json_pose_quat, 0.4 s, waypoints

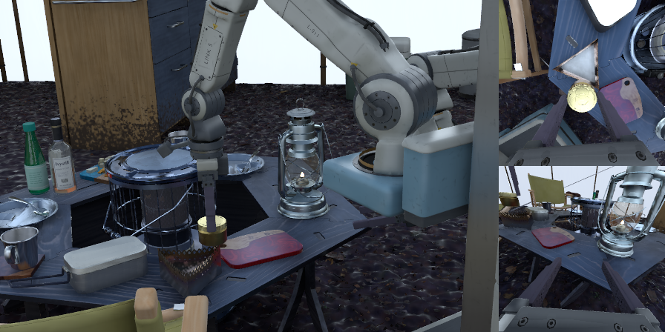R 637 -40 334, 71 64 -28, 67 -74 0, 80. L 629 355 435, 1 0 -100, 90 -43 1, 57. Camera -502 887 980, 83 -46 -33, -50 -87 -5
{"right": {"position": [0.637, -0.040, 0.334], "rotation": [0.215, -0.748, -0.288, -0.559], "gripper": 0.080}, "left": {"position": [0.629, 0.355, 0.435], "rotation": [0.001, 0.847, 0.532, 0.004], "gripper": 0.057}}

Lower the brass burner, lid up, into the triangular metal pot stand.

{"right": {"rotation": [0.214, -0.747, -0.288, -0.559]}, "left": {"position": [0.645, 0.387, 0.431], "rotation": [-0.002, 0.849, 0.528, 0.000], "gripper": 0.047}}
